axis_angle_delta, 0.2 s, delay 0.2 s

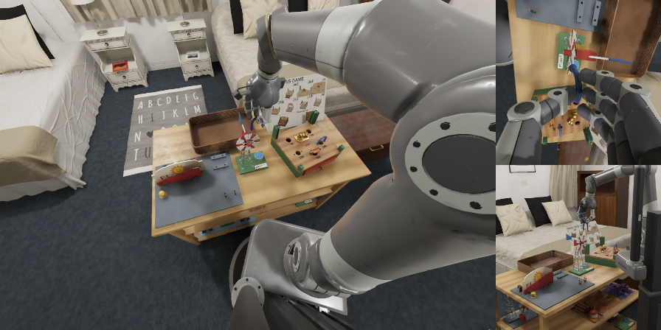R 491 255 403, 16 13 -98, 79 58 21, 6, tips 0 -15 176, 30 10 177, 0 14 179, -30 9 177. Camera 6 174 837, 51 13 -85, 25 -97 0

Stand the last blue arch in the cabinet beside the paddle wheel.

position: 3.5 -8.8 -4.5; rotation: -0.25 -0.15 0.96 1.6; gripper: 0.0; thumb: 0.0 0.3 -0.2; index: 0.0 0.0 0.0; middle: 0.0 -0.6 -0.2; ring: 0.0 0.1 0.0
